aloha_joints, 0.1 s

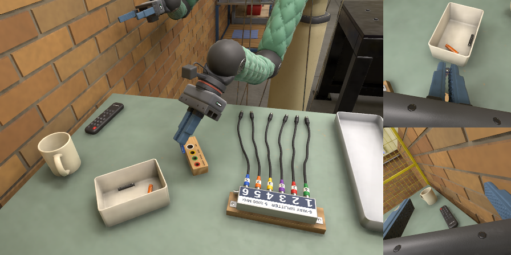R joints 34 24 -58 116 -21 -48 -108, 767 88 261, 90 43 -7, 40 -89 -22, 110. L joints 22 4 37 100 5 -74 146, 796 652 126, 70 26 -67, 18 -97 -19, 7. Torso joints 835. Camera 927 1090 513, -27 -74 -62, -92 39 -6
[0.384, 0.071, 0.641, 1.743, 0.086, -1.289, 2.556, 0.06, 0.594, 0.427, -1.010, 2.026, -0.375, -0.843, -1.886, 1.00, 0.835]

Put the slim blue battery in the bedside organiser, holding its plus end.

[0.428, 0.175, 0.555, 1.646, 0.088, -1.320, 2.425, 0.05, 0.593, 0.427, -1.010, 2.026, -0.375, -0.843, -1.885, 1.00, 0.836]
